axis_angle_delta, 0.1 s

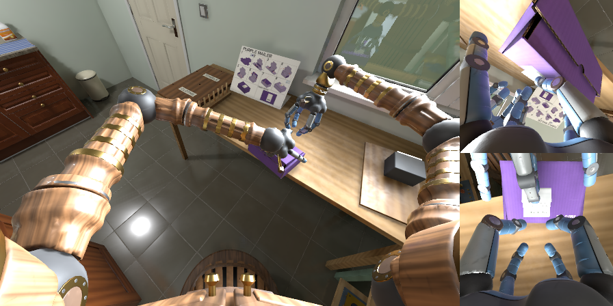R 715 -330 976, -23 26 -94, 97 -5 -25, 63, tips 0 -41 179, 41 0 179, 0 42 179, -41 1 179. L 640 -248 944, 56 -40 -72, -47 56 -68, 16, tips 0 8 179, 124 0 174, 0 -28 179, -116 0 177. Base. Head 0 52. Camera 113 -3 1558, 61 0 -79, 0 -100 0

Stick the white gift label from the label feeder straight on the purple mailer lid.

right position: 0.0 0.0 0.0; rotation: -0.66 -0.69 -0.29 0.1; gripper: 6.3; thumb: 0.0 0.1 0.0; index: 0.0 0.0 0.0; middle: 0.0 0.0 0.0; ring: 0.0 0.0 0.0
left position: 1.0 -1.1 -0.4; rotation: 0.16 0.99 -0.05 0.3; gripper: 1.6; thumb: 0.0 -0.1 0.0; index: 0.0 0.0 0.0; middle: 0.0 0.0 0.0; ring: 0.0 0.0 0.0
base: 0.0 0.0 0.0
head: -0.1 0.0
